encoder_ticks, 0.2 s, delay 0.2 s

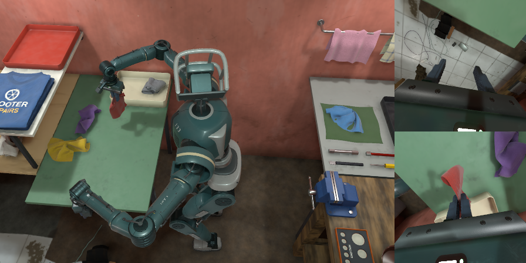R joints 99 49 -92 92 96 -95 -32, 499 -266 989, 0 -1 -100, 96 -27 0, 6. L joints 105 66 -106 99 95 -86 -48, 458 362 942, 0 0 -100, -98 -18 0, 66. Torso joints 362. Base. Camera -42 918 2274, 6 -61 -79, -100 -8 -1
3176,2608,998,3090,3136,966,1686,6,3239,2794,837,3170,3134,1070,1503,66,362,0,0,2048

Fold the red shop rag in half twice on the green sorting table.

3189,2644,1000,3073,3125,941,1817,4,3239,2793,837,3169,3134,1070,1503,66,362,0,0,2048
